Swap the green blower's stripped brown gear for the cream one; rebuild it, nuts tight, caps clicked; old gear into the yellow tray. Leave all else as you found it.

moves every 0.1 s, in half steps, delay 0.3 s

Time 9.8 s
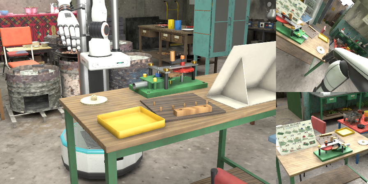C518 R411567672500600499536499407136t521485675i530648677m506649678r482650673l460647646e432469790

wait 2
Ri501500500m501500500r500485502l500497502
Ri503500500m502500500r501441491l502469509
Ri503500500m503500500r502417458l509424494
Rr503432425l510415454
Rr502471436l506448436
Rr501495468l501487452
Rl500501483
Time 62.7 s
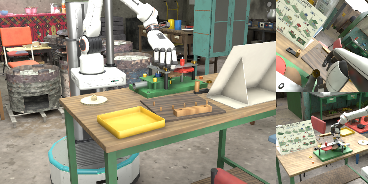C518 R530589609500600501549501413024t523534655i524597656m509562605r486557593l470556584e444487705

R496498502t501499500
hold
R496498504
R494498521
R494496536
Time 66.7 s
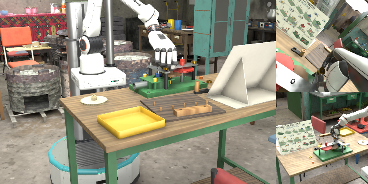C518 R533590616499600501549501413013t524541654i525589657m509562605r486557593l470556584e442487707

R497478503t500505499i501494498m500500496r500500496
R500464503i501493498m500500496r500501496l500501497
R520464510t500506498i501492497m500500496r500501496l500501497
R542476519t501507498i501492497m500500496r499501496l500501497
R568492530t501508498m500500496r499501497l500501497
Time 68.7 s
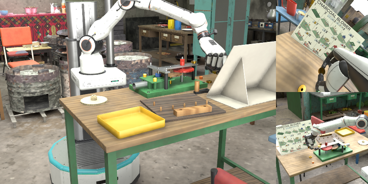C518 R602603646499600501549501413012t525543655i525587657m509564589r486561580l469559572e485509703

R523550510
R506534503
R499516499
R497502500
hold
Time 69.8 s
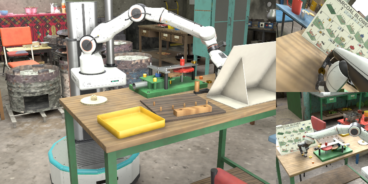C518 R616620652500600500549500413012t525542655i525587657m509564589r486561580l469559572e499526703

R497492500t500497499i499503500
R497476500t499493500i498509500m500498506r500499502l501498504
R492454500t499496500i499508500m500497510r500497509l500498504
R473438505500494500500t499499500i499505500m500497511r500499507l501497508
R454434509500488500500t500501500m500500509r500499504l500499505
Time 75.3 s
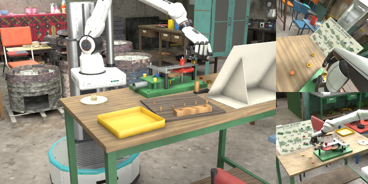C518 R580589662498600500576502435021t524537655i524596656m509562605r486557594l469555584e460491711

R469502472t495507498
R456502509t497508497
R456496536t500501499
R469496540t502499500
R500498535
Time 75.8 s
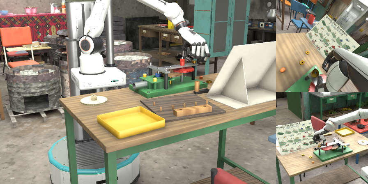C518 R573589652499600501576501435022t523536655i524596656m509562605r486557594l469555584e456490709

R527500533t501499501
R529500543
R519502556
R524502530
R536504490i501491498
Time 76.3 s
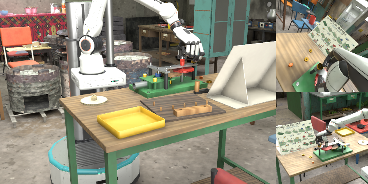C518 R570589661500600500576500435023t524536654i523599657m509562605r486557594l469555584e451488713

R539500463i500498499
R527498459
R496496466i500501500
R469496469
R467498456
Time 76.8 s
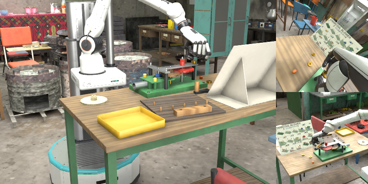C518 R579589664498600500576501435021t524536655i524596656m509562605r486557594l469555584e459491712

R475500444t494504499
R470502470t495507498
R456502509t497509497
R456496536t500501499
R469496540t501499500
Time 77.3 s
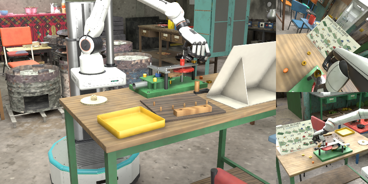C518 R575589654499600500576501435027t525530656i524597656m509562605r486557594l469555584e457490710

R500500535t502498501
R525500534t501499501
R527498544
R518500554
R525502529i501493499
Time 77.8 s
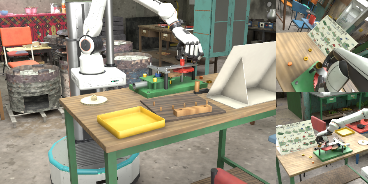C518 R568589660500600500576500435021t523536654i524597656m509562605r486557594l469555584e450488713

R536504490i501490498
R540500466i500497500
R527498462501500499500i500501500
R496496466
R470496467
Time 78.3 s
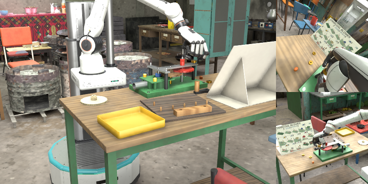C518 R577589666499600500576501435021t524536655i524596656m509562605r486557594l469555584e456490713

R467496453
R475500444t494504499
R468502470t494508498
R459502506t497509497
R468496520t501501499
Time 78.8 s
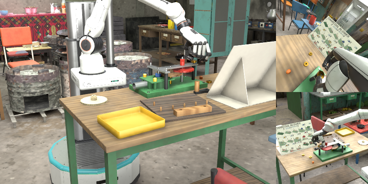C518 R576589657499600501576501435028t528530656i524597656m509562605r486557594l469555584e458491710

R486496509t502499500
R496500502
hold
R496498504
R487498518
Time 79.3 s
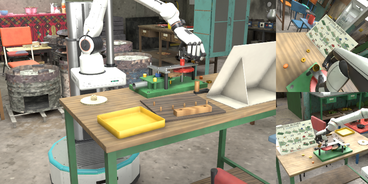C518 R569589655500600500576500435021t523537654i524597656m509562605r486557594l469555584e452489711

R480496533
R502494537
R525498534
R529500546
R518502554i501496499
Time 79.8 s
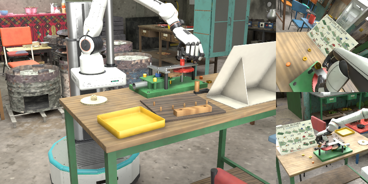C518 R567589658499600500576501435021t524537654i524597656m509562605r486557594l469555584e450488713

R524502527i501492499
R536502487i501492498
R539500463i500499500
R527500459
R497498465i500502500
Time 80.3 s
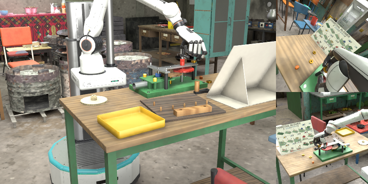C518 R574589668499600500576501435022t524536654i524597656m509562605r486557594l469555584e454489714

R469498469
R467498456t498501500
R477500446t496504500
R471500473t497506499
R458500513t499505499
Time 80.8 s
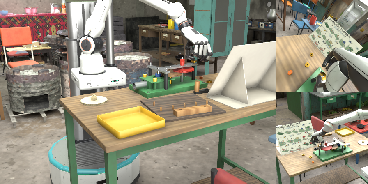C518 R578589659499600501576501435025t527533655i524597656m509562605r486557594l469555584e458491711

R455496537t501501500
R468496541t501499500
R501498534
R527500533
R527500544
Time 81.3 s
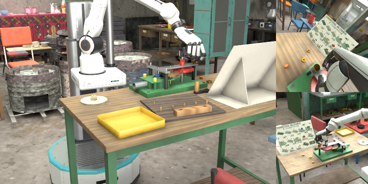C518 R568589656500600500576500435021t523537654i524597656m509562605r486557594l469555584e451488712

R518500554i500496500
R524502527i500493499
R533504487i500492499
R516502465i500499500
R486504465t500502500i500498500
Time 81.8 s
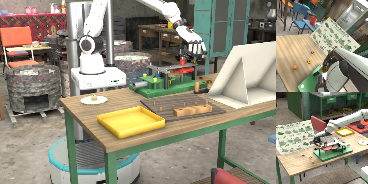C518 R573588667500600500576500435024t524536654i524602657m509562605r486557594l469555584e452488714

R478502474t501504500i501495500
R485502484t501504500
R491500495t501504500i501495500
R496498499t500503500i500495500
Ri499500500
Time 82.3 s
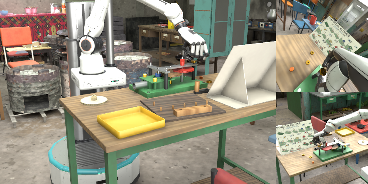C518 R575590661499600501576501435019t524538655i524594656m509562605r486557594l469555584e455489712

Rt500503500
Rt500500499i501497498r500500499
Rt500502498i501493497m500500496r500500496l501501497
Rt500501499i501494498l501501496
Rm500500495r500500496
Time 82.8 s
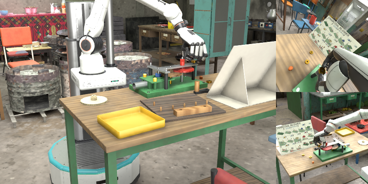C518 R574590660499600501576501435013t525542655i524591657m509562605r486557594l469555584e455489712

Rt500503499m500500495r500500496l501501497
Rr500500496l501501497
Rm500500496r500501496l500501497
Rm500500496r499501496l500501497
Rm500500496r499501496l500501497
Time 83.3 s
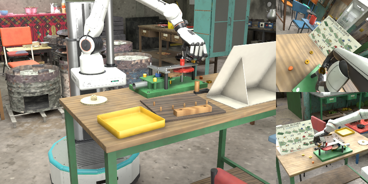C518 R574590660499600500576501435012t525542654i525589656m509562599r486557588l470557580e455489712

Rm500501496r499501496l500501497
hold
Rm500502498r500502498l500500498
hold
hold
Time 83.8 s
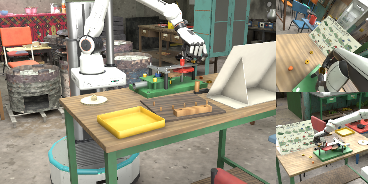C518 R574590660499600500576501435012t525542654i525589656m509562592r486558582l469559575e455489712

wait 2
R496496502
hold
Ri501495499m500500499r499501499
R497498500t500503499i501494498
Rt500504499
R496488502t500505498i501493497l501501500
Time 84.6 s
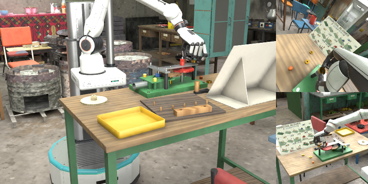C518 R574590660499600500576501435013t525542654i525589656m509564590r486560580l469559573e455489712

R496472502t500506498
R504462504t500507498i501491497
R516464509500504500500
R532480518500506500500t500504499i501494498m500500499
R548504528500506500500i501495498
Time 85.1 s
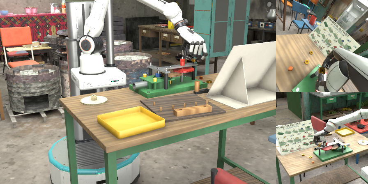C518 R574588660499600500576501435012t525543654i525588656m509564589r485561580l469559572e454489712

R564526534500508500500
R572542539500510500500t500506498i501494497
R574548541499510499500i501493497
R574552541497510497500t500507498i501492497
R572554539499510499500
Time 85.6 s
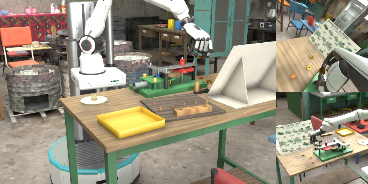C518 R584586666499600501572501431012t525542654i525588657m509564589r485561580l469560572e462492712

R572558539499510499500
R571560538500510497500
R569560537498510496500
R562558533498510496500
R552554529500508497500
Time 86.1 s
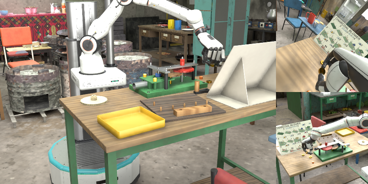C518 R605601676498600501565502424012t524542654i525587657m509564589r485561580l469560572e483505714

R535546518500506497500
R516536509
R504522504
R499506501
Rt501505499i501495498
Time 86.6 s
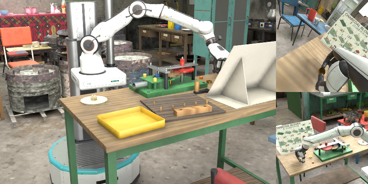C518 R621617684499600501558501419012t524542654i525587657m509564589r485561580l469560572e499523716

Rt501503499i501497498m500500501
Rt500503499m500499502r500500501l501499501
R499502499m500499503
R499506499r500499502l501499502
R497510500
